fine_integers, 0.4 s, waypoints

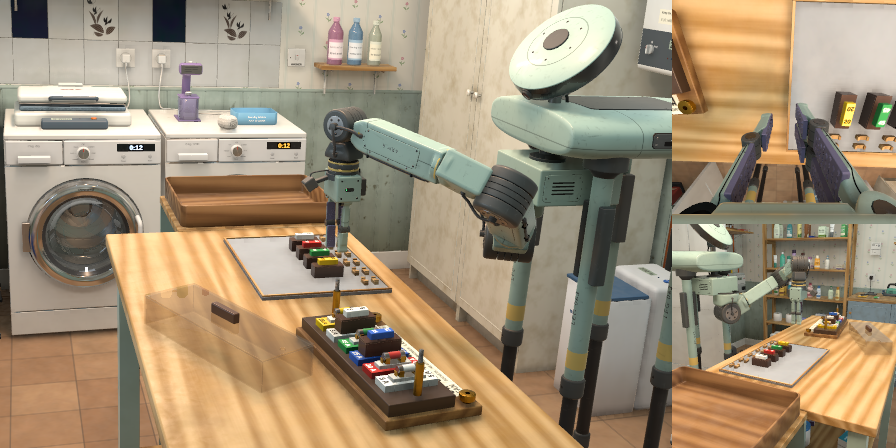R 624 4 127, -1 1 -100, 4 -100 -1, 27. Base. Camera 1213 1740 708, -30 -91 -28, -95 30 6
62418,393,12658,-31299,-602,90,2716,0,0,0

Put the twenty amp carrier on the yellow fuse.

61036,-10732,9524,-31409,-296,83,2717,-4,-5,-2
